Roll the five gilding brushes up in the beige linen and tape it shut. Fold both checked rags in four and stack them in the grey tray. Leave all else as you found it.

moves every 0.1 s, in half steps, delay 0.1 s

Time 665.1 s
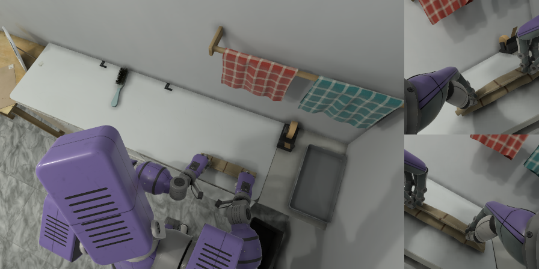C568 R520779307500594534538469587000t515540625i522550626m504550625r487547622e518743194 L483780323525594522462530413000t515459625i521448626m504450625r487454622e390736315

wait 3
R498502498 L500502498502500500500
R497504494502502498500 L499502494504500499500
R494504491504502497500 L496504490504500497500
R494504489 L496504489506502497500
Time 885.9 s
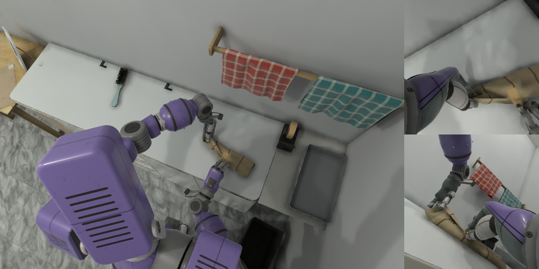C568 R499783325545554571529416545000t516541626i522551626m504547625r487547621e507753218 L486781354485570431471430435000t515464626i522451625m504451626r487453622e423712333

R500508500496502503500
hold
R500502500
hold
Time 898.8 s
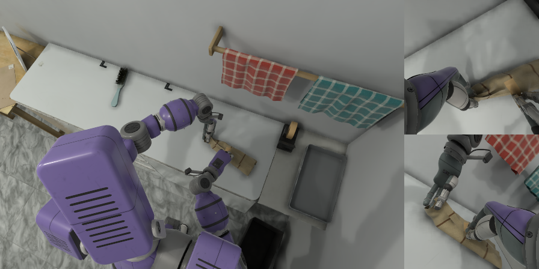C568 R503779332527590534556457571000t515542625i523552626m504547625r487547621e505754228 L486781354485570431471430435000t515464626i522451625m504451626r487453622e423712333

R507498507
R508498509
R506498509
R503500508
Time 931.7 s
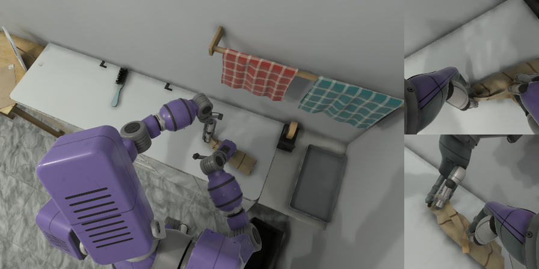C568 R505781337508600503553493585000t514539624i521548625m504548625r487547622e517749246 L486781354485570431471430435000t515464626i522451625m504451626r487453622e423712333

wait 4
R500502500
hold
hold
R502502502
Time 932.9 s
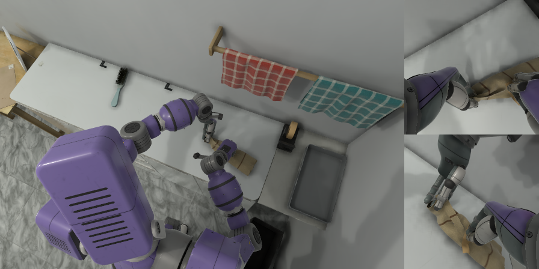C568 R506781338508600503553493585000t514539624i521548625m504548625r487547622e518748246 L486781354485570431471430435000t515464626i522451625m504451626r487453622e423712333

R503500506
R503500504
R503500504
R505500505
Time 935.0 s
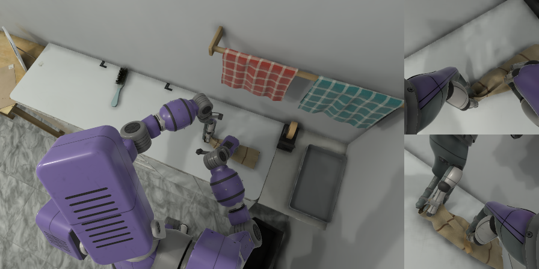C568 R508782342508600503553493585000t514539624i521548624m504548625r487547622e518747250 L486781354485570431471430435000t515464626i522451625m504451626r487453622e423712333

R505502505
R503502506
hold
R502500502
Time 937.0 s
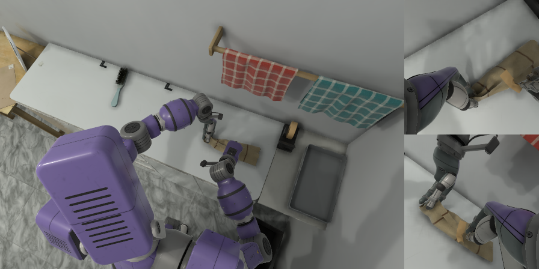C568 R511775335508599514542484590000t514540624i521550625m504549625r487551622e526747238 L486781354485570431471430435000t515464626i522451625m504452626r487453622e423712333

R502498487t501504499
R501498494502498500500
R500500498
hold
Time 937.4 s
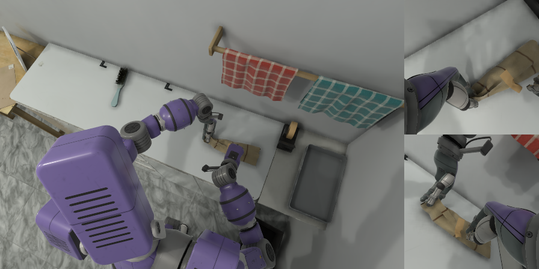C568 R511775332507598516540482590000t514540624i521550625m504549625r487551622e528746233 L486781354485570431471430435000t515464626i522451625m504452626r487453622e423712333

hold
hold
hold
hold
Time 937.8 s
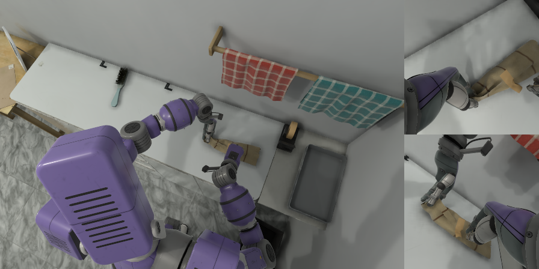C568 R511775332507598516539482590000t514540624i521550625m504549625r487551622e528746233 L486781354485570431471430435000t515464626i522451625m504452626r487453622e423712333

L500498500
L500494502
L501490504502500500500
L501488504
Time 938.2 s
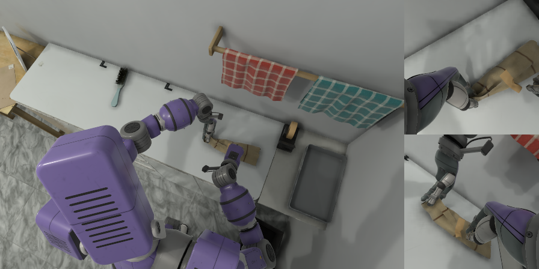C568 R511775332507598516539482590000t514540624i521550625m504549625r487551622e528746233 L486780354485570431471430435000t515464626i522451625m504452626r487453622e423711333

L501486504502500500500
L501486504502500498500
L501486504504500497500
L501488504
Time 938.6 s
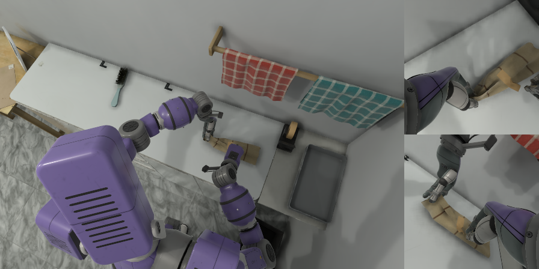C568 R511775332507598516539482590000t514540624i521550625m504549625r487551622e528746233 L486777355485572432470431434000t515464626i522451625m504452626r487453622e421710334

L501488506502500500500
L503486504
L502488502502500500500
L500492502
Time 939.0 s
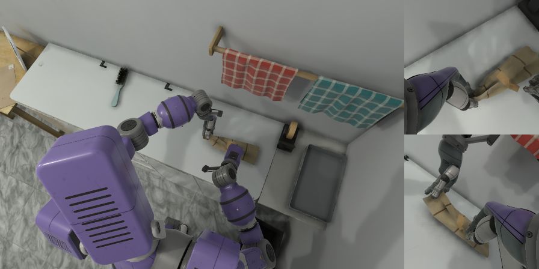C568 R511775332507598516539482590000t514540624i521550625m504549625r487551622e528746233 L486774356486573433470433433000t515464626i522451625m504452626r487453622e421709335

hold
hold
hold
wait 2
R498498500502500500500
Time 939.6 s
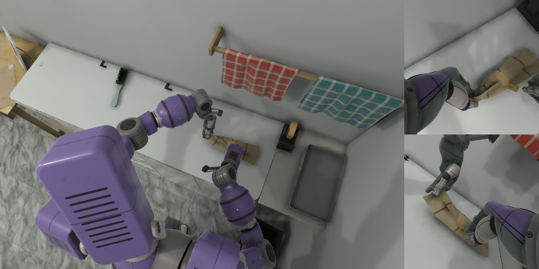C568 R511775332507598516539482590000t514540624i521550625m504549625r487551622e528746233 L486773356486574434470433432000t515464626i522451625m504452626r487453622e421709335

R496496501506500497500
R494494501510498496500
R494494503513496494500
R494494503515496493500
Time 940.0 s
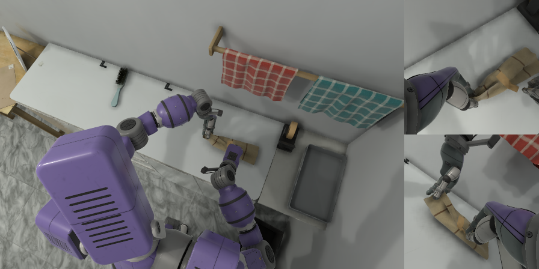C568 R511773333510597523537475589000t514540624i521550625m504549625r487551622e527747231 L486774356486573434470433432000t515464626i522451625m504452626r487453622e421709335

R492496501517496493500
R492496503521496492500e500500476
R492498503523494490500
R492502503521494490500
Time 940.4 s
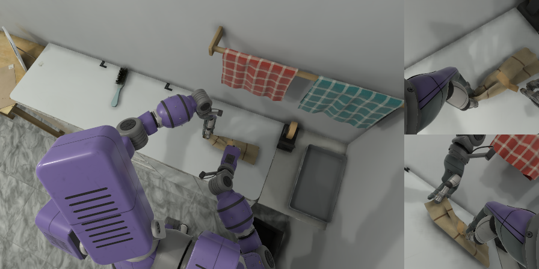C568 R509772334514591538532460586000t514540624i521550625m504549625r487551622e527747226 L486773356486574434470433432000t515464626i522451625m504452626r487453622e421709335

R494506501519496493500
R496508501517496495500
R496512501513496496500
R496512501511498496500
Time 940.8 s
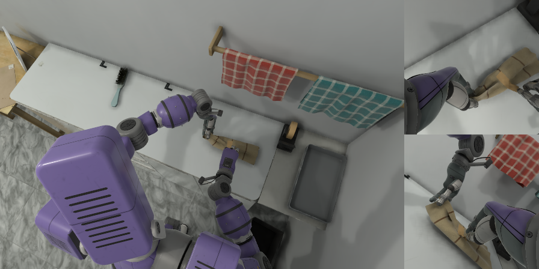C568 R508774335517585549527448581000t514540624i521550625m504549625r487551622e524748222 L486774356486573434470433432000t515464626i522451625m504452626r487453622e421709335

R500512500508498499500
R500512498504498499500
R500512498
R498512498
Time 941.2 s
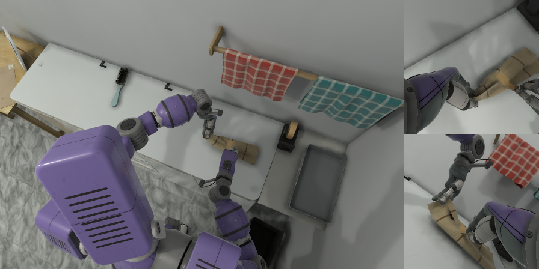C568 R508776335517583553526444579000t514540624i521550625m504549625r487551622e522748220 L486774356486574434470433432000t515464626i522451625m504452626r487453622e421709335

R500510498t501505498i500493497m500497499r500496500
R499510496
R499512496i499494498
R498512498
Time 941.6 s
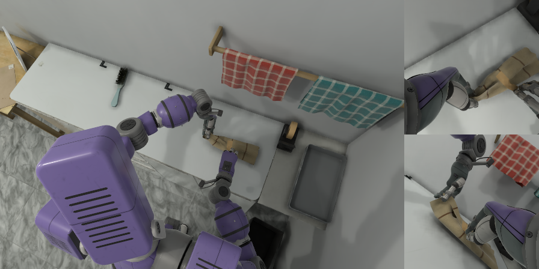C568 R508779334517583553526444579000t514540624i522548625m504548625r487547622e521749219 L486774356486574434470433432000t515464626i522451625m504452626r487453622e421709335

R498510498
R500510498
R500512498
R500512500
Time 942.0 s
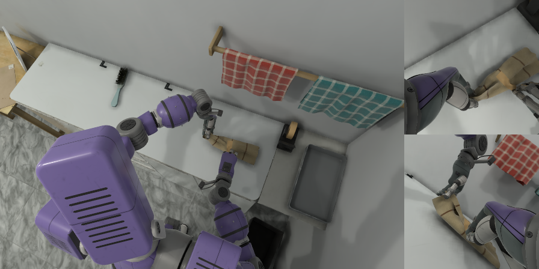C568 R507781334517583553526444579000t514540624i521548625m504548625r487547622e520749218 L486774356486574434470433432000t515464626i522451625m504452626r487453622e421709335

R500510502
R501510504
R501510504
R503506508
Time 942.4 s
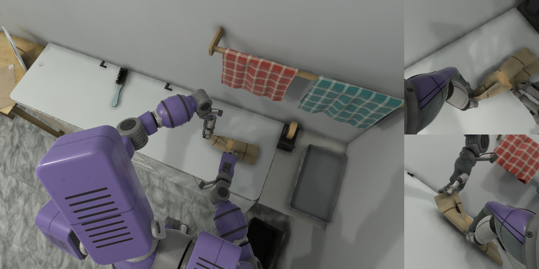C568 R507784334517583553526445579000t514540624i521548625m504548625r487547622e519750219 L486774356486574434470433432000t515464626i522451625m504452626r487453622e421709335

R504502510
R501500508
R501500506
hold
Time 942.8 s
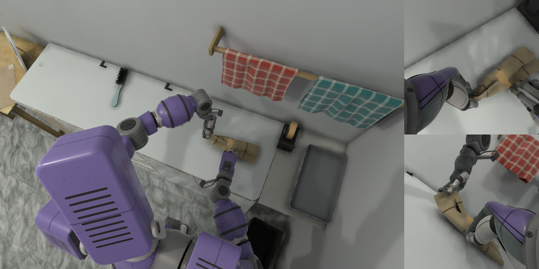C568 R508784336517583553526444579000t514539624i521548625m504548625r487547622e519750220 L486774356486574434470433432000t515464626i522451625m504452626r487453622e421709335

hold
hold
hold
hold
hold
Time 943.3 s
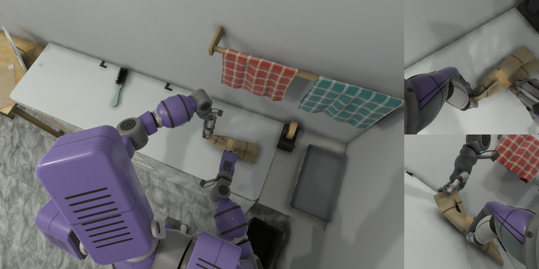C568 R508784336517583553526444579000t514539624i521548625m504548625r487547622e519750220 L486774356486573434470433432000t515464626i522451625m504452626r487453622e421709335

hold
hold
hold
hold
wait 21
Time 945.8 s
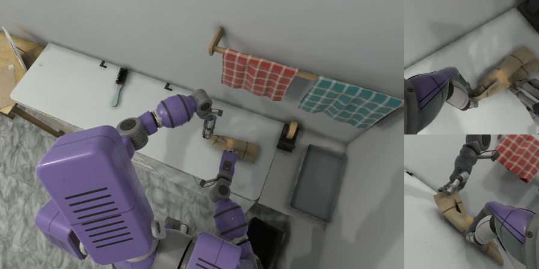C568 R508784336517583553526444579000t514539624i521548625m504548625r487547622e519750220 L486774356486573434470433432000t515464626i522451625m504452626r487453622e421709335

hold
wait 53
R500500502
R501500504
R501500506
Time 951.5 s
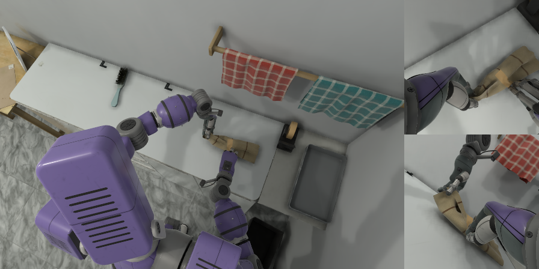C568 R508784336517583553526444579000t514539624i521548625m504548625r487547622e519750220 L486774356486574434470433432000t515464626i522451625m504452626r487453622e421709335

R503498506
R503498506
Re507498505
hold
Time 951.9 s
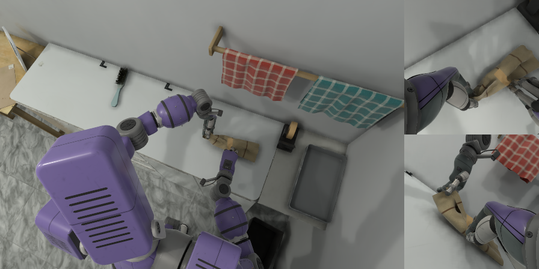C568 R508784337517583553526445579000t514539624i521548625m504548625r487547622e519750222 L486774356486574434470433432000t515464626i522451625m504452626r487453622e421709335

hold
hold
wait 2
R497500496
R496500490
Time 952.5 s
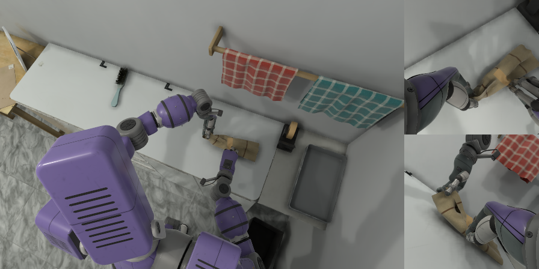C568 R508784337517583553526444579000t514539624i521548625m504548625r487547622e520750222 L486774356486574434470433432000t515464626i522451625m504452626r487453622e421709335

R495498485
R494496479
R496492478
R499488482
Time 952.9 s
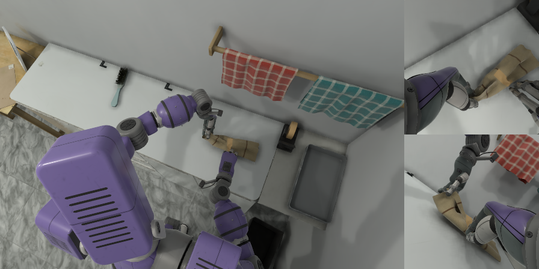C568 R507783334517583553526445579000t514539624i521548625m504548625r487547622e520749218 L486774356486573434470433432000t515464626i522451625m504452626r487453622e421709335

R504486485t502505499i500500499m500501500r500504500
R506482487
R505484491i500499500
R505490495
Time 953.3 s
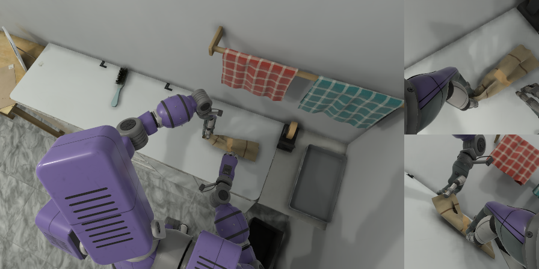C568 R508779330517583553526444579000t514541624i521550625m504549625r487550622e522748215 L486774356486573434470433432000t515464626i522451625m504452626r487453622e421709335

R502496498
hold
R500500500
hold
hold
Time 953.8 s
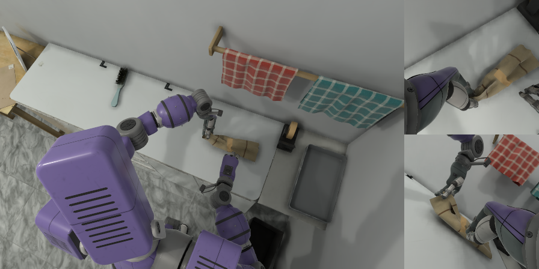C568 R508778330517583553526444579000t514541624i521550626m504549625r487551622e522748215 L486774356486573434470433432000t515464626i522451625m504452626r487453622e421709335

Rt501503499i500498499
hold
Ri500499499
Rt501503499
Ri500501500
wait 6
Ri500502500
hold
hold
hold
hold
Ri501502500
hold
Rt501503498
hold
Ri500502500
hold
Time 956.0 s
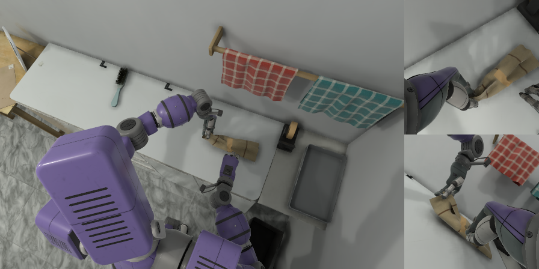C568 R508778330517583553526444579000t514539623i522548625m504549625r487551622e522748215 L486774356486573434470433432000t515464626i522451625m504452626r487453622e421709335

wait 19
Ri501503500
hold
hold
hold
hold
hold
hold
hold
hold
hold
Ri500502500
hold
hold
hold
hold
hold
hold
hold
R501498504496500501500 L500502500
R501496508490500504500 L500506502502500500500
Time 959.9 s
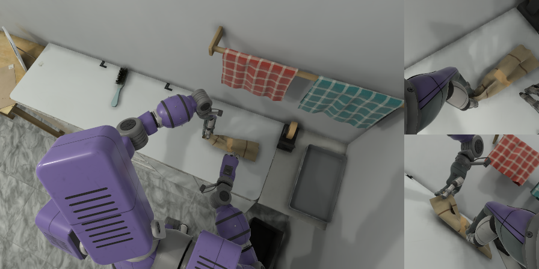C568 R508779330517583552526445579000t514539623i521548625m504549625r487551622e522748215 L486774356486574434470433432000t515464626i522451625m504452626r487453622e421709335

R502494514487500504500 L502510502
R503494518483500505500 L502514500504500497500
R503494518481500505500 L500514500
R501494518481500507500 L500512502504500499500
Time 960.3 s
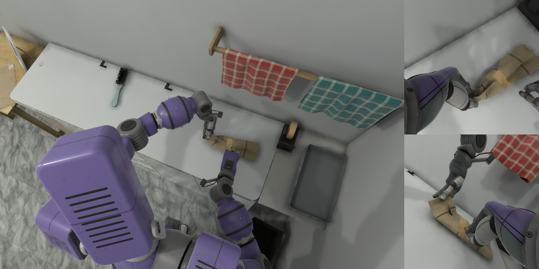C568 R509778333515589543528455585000t514539623i521548625m504549625r487551622e525747221 L486776357487575435469435431000t515464626i522451625m504452626r487453622e421710334

R501492518481500507500e518492544 L502512502504500499500
R503492518481500505500i500503500e518490546 L502514500504500497500
R503492520481500505500 L502516500504500497500
R501494518483500507500 L500514502504500499500
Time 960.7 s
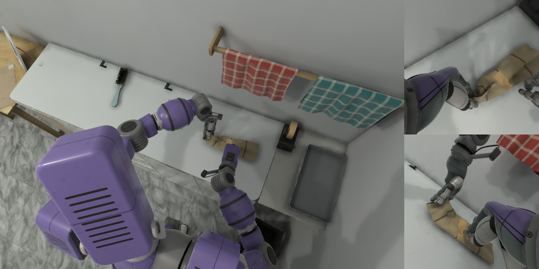C568 R509776337510596527530471591000t514539623i521548625m504549625r487551622e529745233 L487780357488577438468437429000t515464626i522451625m504452626r487453622e420712334

R501494516485500507500 L500510502
R500496512489500504500 L502508500502500498500
hold
hold
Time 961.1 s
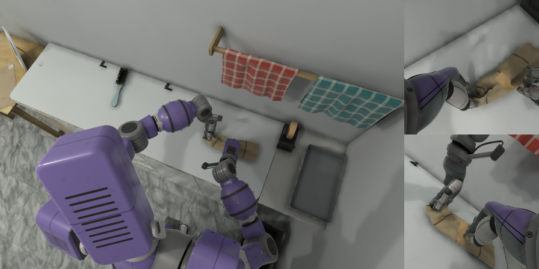C568 R509776339507598519531480593000t514539623i521548625m504549625r487551622e530744238 L487781357488578439468439428000t515464626i522451625m504452626r487453622e420713333

hold
hold
hold
hold
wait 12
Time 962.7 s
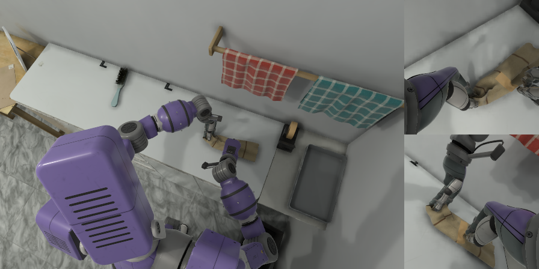C568 R509775339507598520531479593000t514539623i521548625m504549625r487551622e530744238 L487781357488578439468439428000t515464626i522451625m504452626r487453622e420713333

hold
hold
hold
hold
hold
hold
hold
hold
hold
hold
hold
hold
hold
hold
hold
hold
hold
hold
hold
hold
Ri501502500
hold
hold
hold
Ri500503500
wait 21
R500510500
R500522502
R498526502
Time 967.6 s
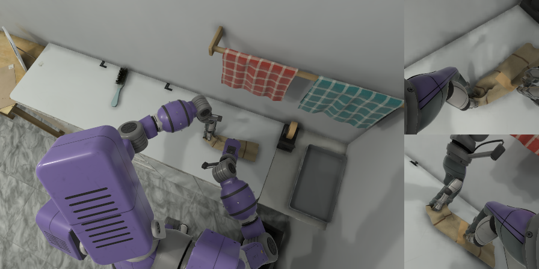C568 R509777339507598520531479593000t514539623i521548625m504549625r487551622e529745238 L487781357488578439468439428000t515464626i522451625m504452626r487453622e420713333

R498522502
R498514500
hold
hold
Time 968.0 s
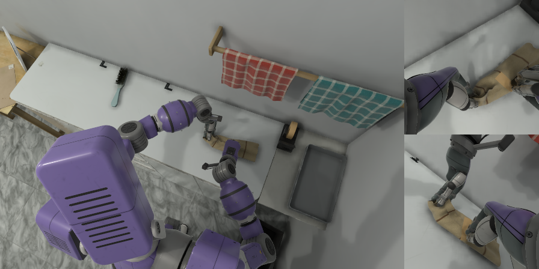C568 R509781339507598520531479593000t514539623i521548625m504549625r487551622e528745238 L487781357488578439468439428000t515464626i522451625m504452626r487453622e420713333

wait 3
R500504500
R500506500
R500506500
R500506500
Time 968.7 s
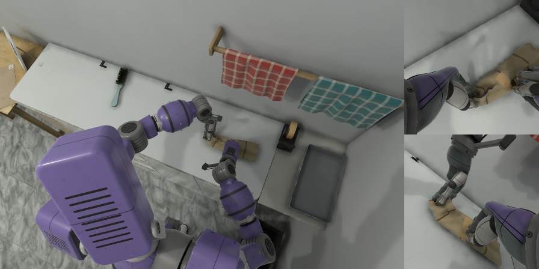C568 R509782339507598520531479593000t514539623i521548625m504549625r487551622e528746237 L487781357488578439468439428000t515464626i522451625m504452626r487453622e420713333

R500506500
R500508500
R500508500
R500506500i500498499m500498500r500496500
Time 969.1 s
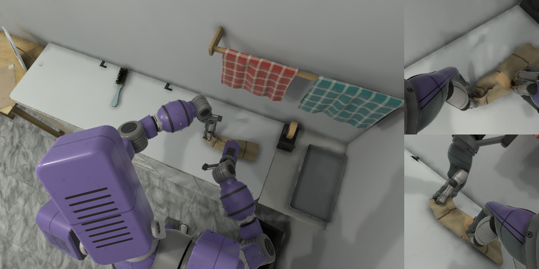C568 R509783339507598520531479593000t514539623i521548625m504549625r487551622e527746237 L487781357488578439468439428000t515464626i522451625m504452626r487453622e420713333

R500506500t501505499i500497499
R500508500t501506499i500497499
R500508500
R500500500t502507499
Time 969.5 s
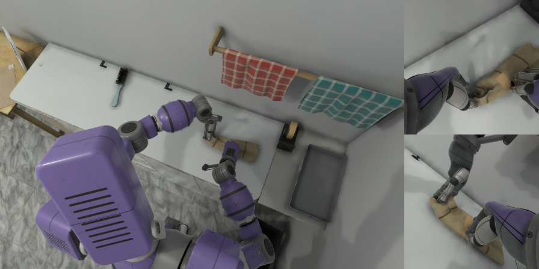C568 R509784339507598520531479593000t513538624i522546624m504547625r487547622e527746237 L487781357488578439468439428000t515464626i522451625m504452626r487453622e420713333

hold
R502500502i499497499
hold
hold
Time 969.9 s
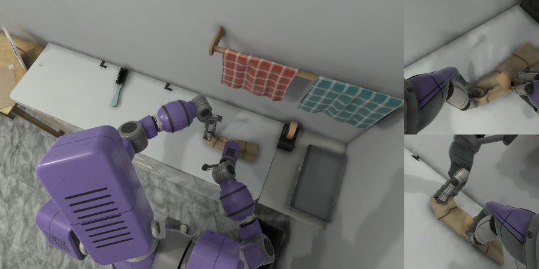C568 R509784339507598520531479593000t514539624i522547625m504548625r487547622e527746237 L487781357488578439468439428000t515464626i522451625m504452626r487453622e420713333

hold
Rm500499499
Rt502506498
hold
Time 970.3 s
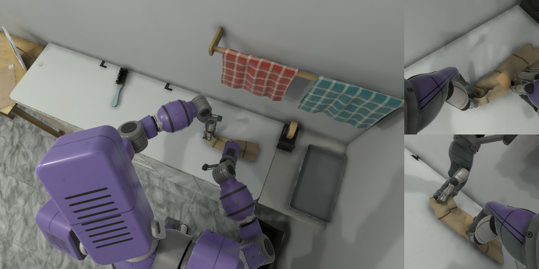C568 R509784339507598520531479593000t514540624i522547625m504548625r487547622e527746237 L487781357488578439468439428000t515464626i522451625m504452626r487453622e420713333

R500502500
hold
R500502500
hold
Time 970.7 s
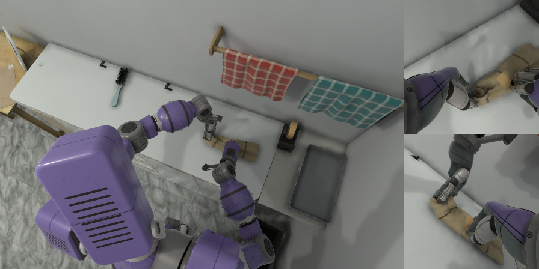C568 R509784339507598520531479593000t514540624i522547625m504548625r487547622e527746237 L487781357488578439468439428000t515464626i522451625m504452626r487453622e420713333

hold
R500504500
hold
R500502500
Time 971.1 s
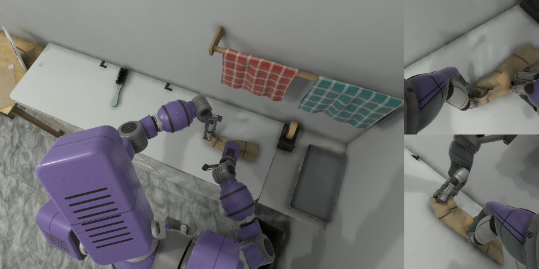C568 R509784339507598520531479593000t514540624i521547625m504548625r487547622e527746237 L487781357488578439468439428000t515464626i522451625m504452626r487453622e420713333

hold
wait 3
Lt500490497m500503498
Lt500495498i499499500m500497499r500495500
Lt500503499i499489501m500488500r500490500
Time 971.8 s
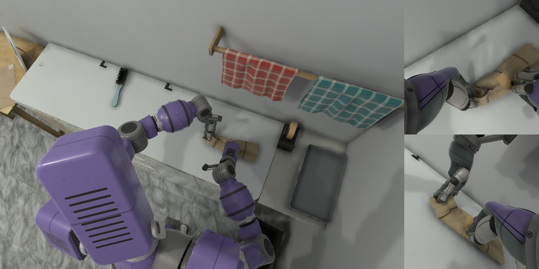C568 R509784339507598520531479593000t514540624i521547625m504548625r487547622e527746237 L487781357488578439468439428000t515464626i522451625m504451626r487452622e420713333

Lt500508499i499488500m500486500r500479502
Lt500510499i500484499m500487499r500485500
Lm500491499
Lt500503500i500494500
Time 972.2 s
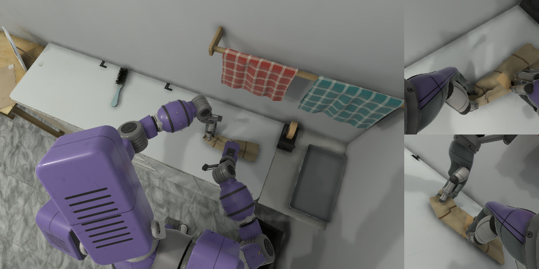C568 R509784339507598520531479593000t514540624i521547625m504548625r487547622e527746237 L487781357488578439468439428020t515472624i521437625m504436625r487434622e420713333

hold
hold
hold
L498498500
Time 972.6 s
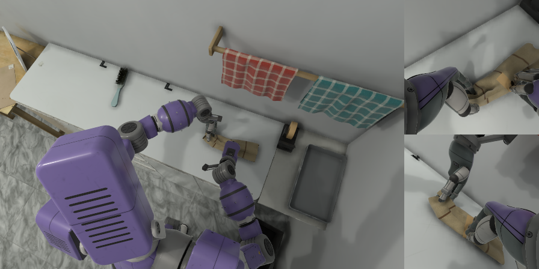C568 R509784339507598520531479593000t514540624i521547625m504548625r487547622e527746237 L487781357488578439468439428026t515474624i521433625m504433625r487433622e420713333

hold
hold
L497498505
L493496507
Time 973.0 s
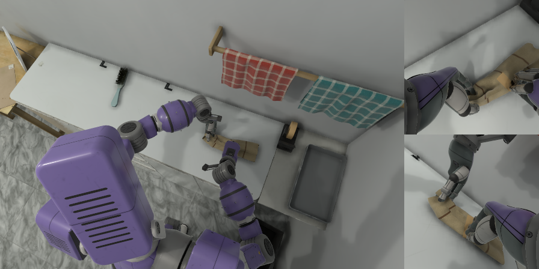C568 R509784339507598520531479593000t514540624i521547625m504548625r487547622e527746237 L487781357488578439468439428026t515474624i521433625m504433625r487433622e420713333

L493496505
L493496505
hold
hold
